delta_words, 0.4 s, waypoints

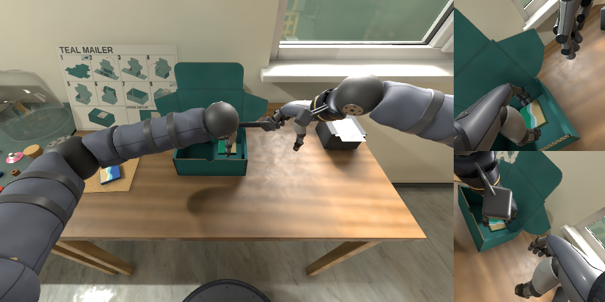R 166 381 390, -2 100 4, -49 -4 87, 76, tips 15 1 124, 21 92 126, 4 92 125, -13 92 122, -28 94 108. L 4 440 412, 0 100 4, -1 4 -100, 53, tips 14 -12 124, 23 -80 125, 6 -80 125, -10 -43 56, -22 -42 51. Base. Head 0 49. Camera 1300, 0 75 66, 100 0 0

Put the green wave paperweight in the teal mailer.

R right 0 close 1t500500500i500500500m500500500r500500500l500500500 L right 2 down 57 away 1 tipaway 0 close 15t503478497i499511499m500510498r500501501l500500500 B500500500
